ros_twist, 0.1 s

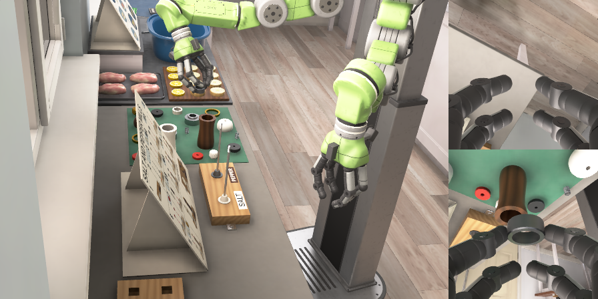R 430 -182 187, -24 54 -81, -91 -41 0, 30, tips 18 -20 146, 18 26 147, -18 10 143, -18 -10 143. L 384 502 240, -1 0 -100, -26 97 0, 21, tips 18 18 147, 18 -18 147, -18 -18 146, -18 18 147. Base. Camera 994 1253 887, -36 -78 -51, -92 37 8

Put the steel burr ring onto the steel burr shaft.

right_twist: {linear: {x: 0.070, y: 0.082, z: 0.163}, angular: {x: 0.00, y: 0.00, z: -0.93}}
right_gripper: {position: 0.015}
right_thumb: {thumb_x: 0.000, thumb_y: 0.011, thumb_z: 0.000}
right_index: {index_x: 0.000, index_y: -0.017, index_z: -0.007}
right_middle: {middle_x: 0.000, middle_y: 0.000, middle_z: 0.000}
right_ring: {ring_x: 0.000, ring_y: 0.000, ring_z: 0.000}
left_twist: {linear: {x: 0.000, y: 0.000, z: 0.000}, angular: {x: 0.00, y: 0.00, z: 0.00}}
left_gripper: {position: 0.021}
left_thumb: {thumb_x: 0.000, thumb_y: 0.000, thumb_z: 0.000}
left_index: {index_x: 0.000, index_y: 0.000, index_z: 0.000}
left_middle: {middle_x: 0.000, middle_y: 0.000, middle_z: 0.000}
left_ring: {ring_x: 0.000, ring_y: 0.000, ring_z: 0.000}
cmd_vel: {linear: {x: 0.000, y: 0.000}, angular: {z: 0.00}}
